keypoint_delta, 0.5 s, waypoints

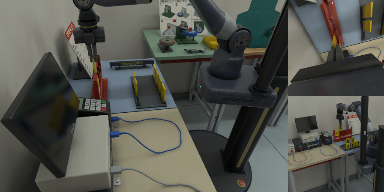R -201 332 723, 1 100 0, 99 -1 16, 5. Base. Camera 533, 1 58 81, 100 -1 0

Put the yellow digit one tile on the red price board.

R502513501504500500495500498
